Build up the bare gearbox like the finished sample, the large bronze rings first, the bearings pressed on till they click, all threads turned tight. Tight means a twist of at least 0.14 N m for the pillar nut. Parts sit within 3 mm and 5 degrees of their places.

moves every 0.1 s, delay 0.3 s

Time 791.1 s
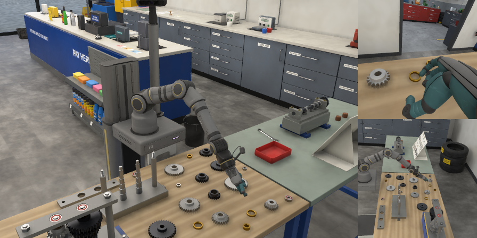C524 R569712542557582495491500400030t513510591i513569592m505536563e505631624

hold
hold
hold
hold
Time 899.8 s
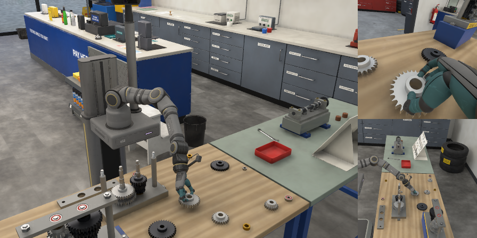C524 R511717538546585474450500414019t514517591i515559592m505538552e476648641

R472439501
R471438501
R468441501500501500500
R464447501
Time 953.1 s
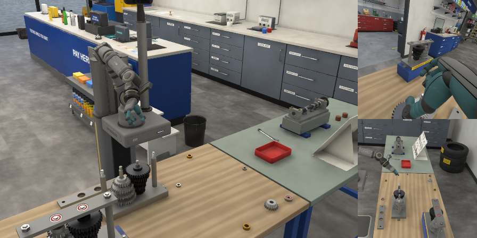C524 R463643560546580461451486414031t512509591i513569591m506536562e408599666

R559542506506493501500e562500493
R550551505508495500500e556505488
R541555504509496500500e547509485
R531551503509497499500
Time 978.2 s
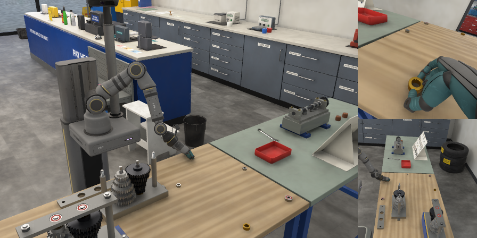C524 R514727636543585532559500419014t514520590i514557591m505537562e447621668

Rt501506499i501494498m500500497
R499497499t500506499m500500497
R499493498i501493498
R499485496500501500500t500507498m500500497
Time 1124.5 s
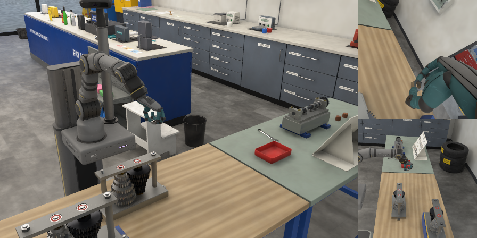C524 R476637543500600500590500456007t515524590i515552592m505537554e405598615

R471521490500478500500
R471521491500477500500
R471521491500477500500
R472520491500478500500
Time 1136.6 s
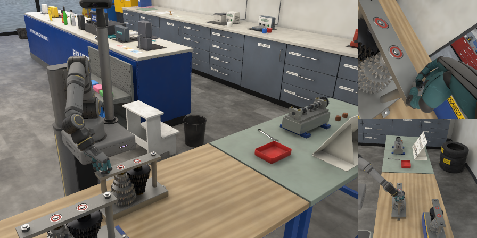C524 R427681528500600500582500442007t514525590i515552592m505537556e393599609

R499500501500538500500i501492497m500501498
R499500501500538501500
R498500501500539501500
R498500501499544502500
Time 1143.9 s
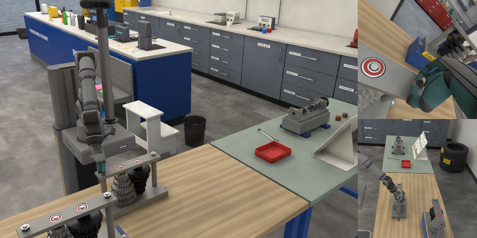C524 R427681528501600501524500403006t514526590i515553592m505537554e400596619

R499499501499558502500
R499499501499562502500
R499499501500563502500
R500500502500563501500i501493497
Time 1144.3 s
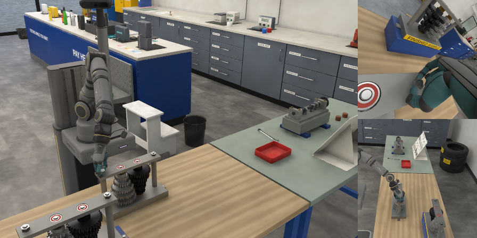C524 R427681528502600501472502404007t515526590i516553592m505537553e411598621

R500500502500562501500
R501500502500561501500
R501500501501556500500
R501500501501547500500
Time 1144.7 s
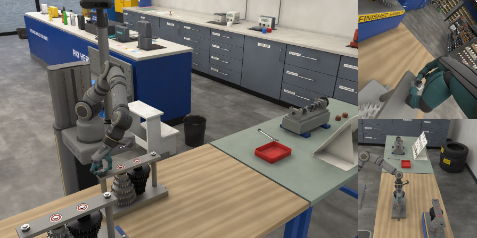C524 R427681528501600500413501452007t515525590i516552591m505537553e428609615

R500499501501532500500t500502499i500497498
R500499501501517500500t501500500i500499500
R500498501t500499500i500501500
R500497501t500498500i500501500
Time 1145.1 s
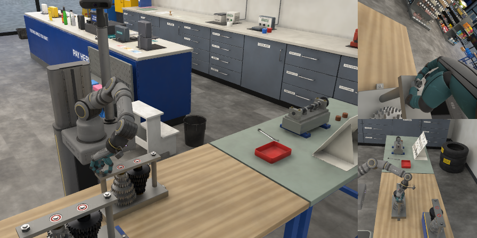C524 R427681528501600499402501520007t515525590i516551591m505537553e433624601

R500498501500493500500t499497500i500502500
R499498500500482500500t499497500i500503500
R499499500500467500500t499496500i499507500m500499504
R499499500499453500500t499498500i499505500m500499506
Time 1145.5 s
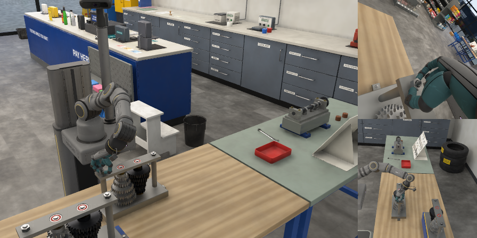C524 R427681528501600500406500535009t516523591i516553592m505537553e432627597

R499499500499443500500m500499507
R499499500499439500500m500500505
R499500500500438500500m500500504
R499500500500438500500
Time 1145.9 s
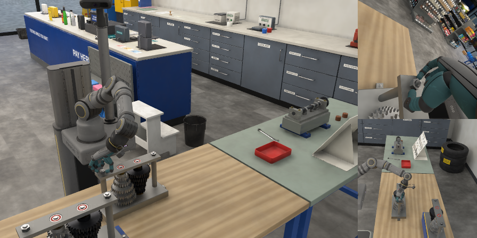C524 R427680528501600500400501501016t514519591i515559592m505536556e433620605

R500500500499438500500
R500500500499438500500i499500500
R500500500499442499500
R500500500500449499500m500500501
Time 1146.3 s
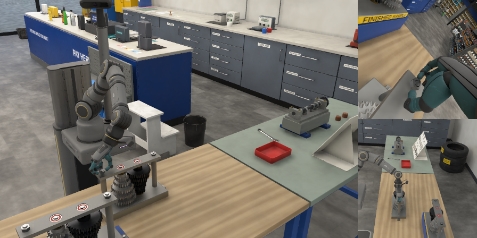C524 R427680528501600501427501431016t514519591i515559592m505536561e424605618

R499499499500456499500
R499499499499460500500
R499498498499462500500
R499499499500463499500
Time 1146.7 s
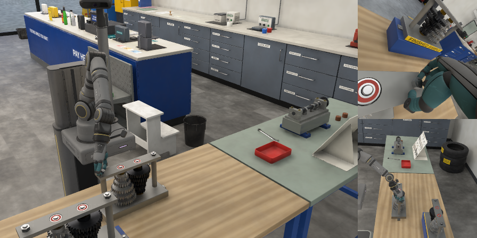C524 R427681529500600501491501400016t514519591i514560592m505536562e407597621

R500499498500461499500
R501499498500453498500
R501498498500445498500
R501498498500439498500
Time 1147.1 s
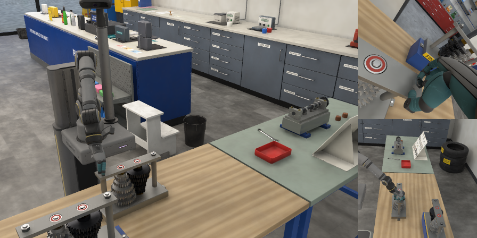C524 R427681529499600500539501408016t514519591i514559592m505536563e398596618

R501499498500438498500
R501499499501438498500
R500500499501438499500
R499500500501438499500
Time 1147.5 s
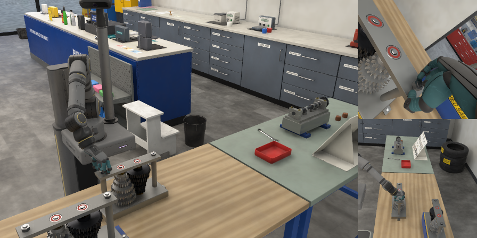C524 R427680528499600499586501449016t514519591i514560592m505536563e393599609

R499500500501440500500
R499500500501449500500
R500500500501461500500
R500501500501477500500
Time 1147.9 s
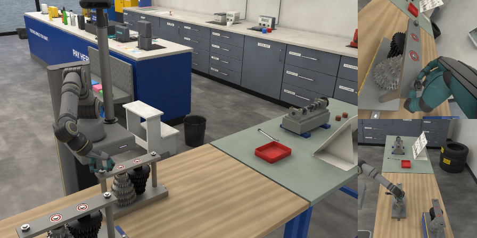C524 R427680528500600499597500525016t514519591i514560592m505536563e392610593

hold
R500500500500498500500
hold
hold
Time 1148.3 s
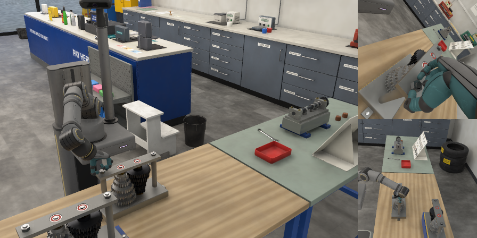C524 R427680528501600500571500570016t514519591i514560592m505536563e395621583

R500501500500499500500t500504500i500496500
R500502500500498500500t501505500i501494500
hold
R500501500i501494500
Ri501494500
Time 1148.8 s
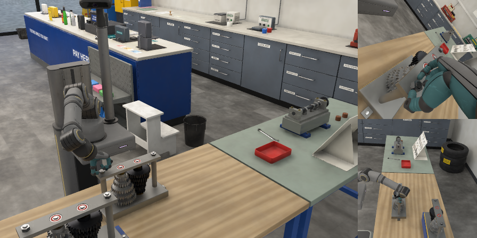C524 R427680528501600500570500572015t514520591i514559592m505536563e395622582

R500500500500501500500t499497500i500496500
R500500500500512500500t499500499i500498498m500500499
R500500499500525500500t500503498i501497497m500500498
R499500499500541500500t500505497i501495496m500500497
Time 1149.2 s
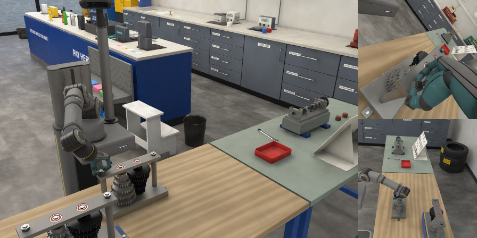C524 R427681528501600500568500573008t515524591i515553593m505536563e395622582

R499499500500553500500t501505498
R499499500500560500500t501505499i501493498m500500497
R499499500500562500500m500500497
R499499500500562500500
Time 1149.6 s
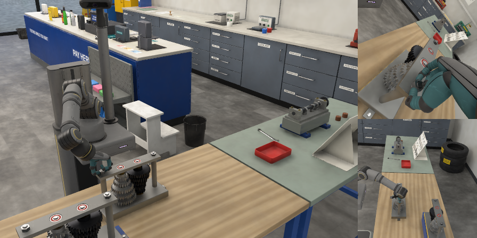C524 R427681528500600500585500553007t514524590i515551591m506536561e393616586

R499500500500562500500t501505498m500500497
R498500501500562500500
R498500501500561500500
R498500501500554500500t501504498m500500498
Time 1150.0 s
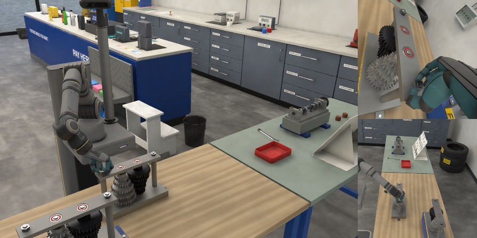C524 R428681528500600500598500480007t514524591i515551592m506536557e391603601

R498500501500546500500
R498501501500540500500
R498501502500538500500m500501499
R499501502500538500500m500501499
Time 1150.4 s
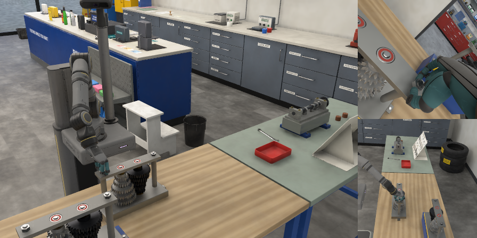C524 R427681528500600501559500419006t514525590i515552592m506536555e395597614

R498500502500539501500e532504510
R498500502500544501500m500501499
R498500502500552502500
R498500502500558502500
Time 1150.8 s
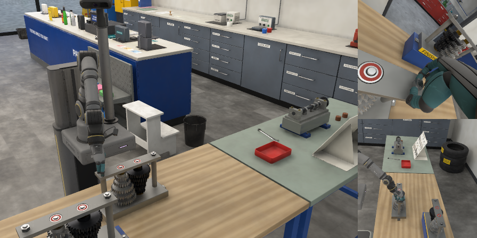C524 R427681528501600501514501401007t514525590i515552592m506537554e402596619

R499500502500562502500
R499500502500563502500
R500500502500563502500
R500500502500562502500
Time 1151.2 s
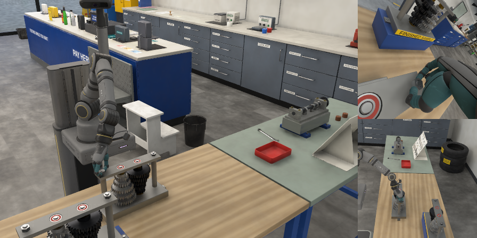C524 R427681528502600501455502411007t515525590i515552592m506538553e416600621

R500500502501562501500
R500500502501556500500
R500500501501547500500
R500500501501532500500t499502499i500497498
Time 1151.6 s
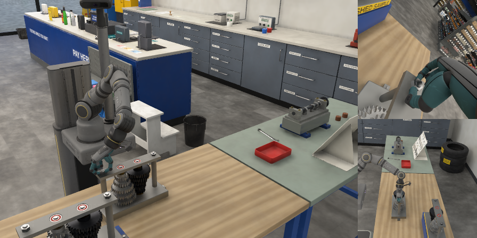C524 R427681528501600500405501469007t515525590i515551592m506538553e432613612

R500499501500517500500t500501500i500500501
R500498501500506500500t500499500i500501500
R500498501t500498500i500502500
R500498501500493500500t500497500i500502499
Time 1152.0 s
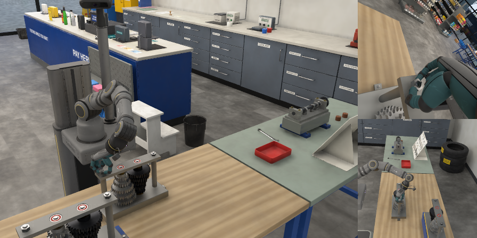C524 R427681528500600500404500529007t515525590i515551592m506538553e433626599

R500498500500482500500t500497500i500503499
R499499500500467500500t499495500i499506500m500499504
R499499500500453500500t499498500i499505500m500498506
R499499500500443500500m500498506
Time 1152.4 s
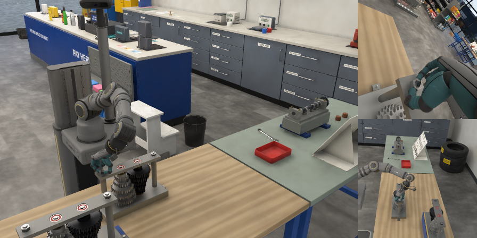C524 R427681529500600500406500533011t516522591i515554592m506538553e433627598

R499499500499439500500t499501500m500500505
R499500500499437500500m500500504
R500500500500437500500
R500500500500437500500m500500502
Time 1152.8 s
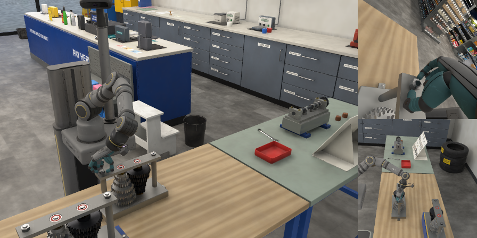C524 R427681528501600500402501483016t515519591i514559592m506536558e433616610

R500500499500438500500
R500500500500442499500
R500500499499450499500
R499499499499457499500
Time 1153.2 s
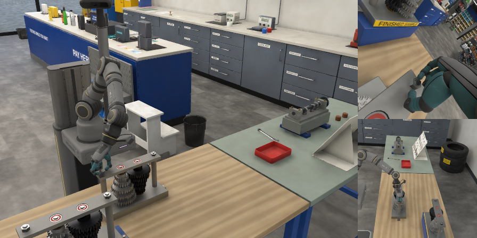C524 R427681528500600501442501418015t514520591i514559592m506536562e420602620

R499499499499461499500
R499498499500462499500
R499498498500462499500
R500498498500461499500
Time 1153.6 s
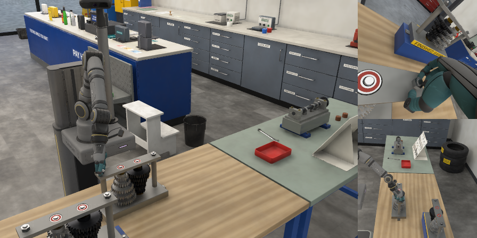C524 R427681529500600501504501400015t514520591i514559592m506536562e405596620

R501499498500454499500
R502499498500446498500
R502498498500440498500
R501498498500438498500
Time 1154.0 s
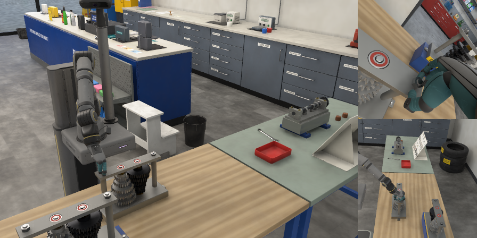C524 R427681529499600500549501413016t514520591i514559592m506536562e396596616

R500499499500437498500
R500500500501437499500
R499501500501438499500
R500501500501440500500
